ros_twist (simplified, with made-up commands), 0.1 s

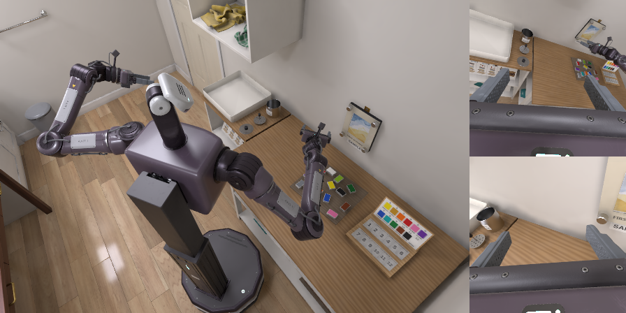R 599 -353 235, 91 10 -40, 5 -99 -13, 110. L 371 368 543, 57 -66 -48, -56 -75 36, 110. Base. Camera -377 -484 1260, 53 34 -78, 41 -90 -11

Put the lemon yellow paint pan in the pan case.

right_twist: {linear: {x: -0.138, y: -0.164, z: -0.243}, angular: {x: 0.23, y: 0.69, z: -1.08}}
right_gripper: {position: 0.110}
left_twist: {linear: {x: 0.000, y: 0.000, z: 0.000}, angular: {x: 0.00, y: 0.00, z: 0.00}}
left_gripper: {position: 0.110}
cmd_vel: {linear: {x: 0.000, y: 0.000}, angular: {z: 0.00}}
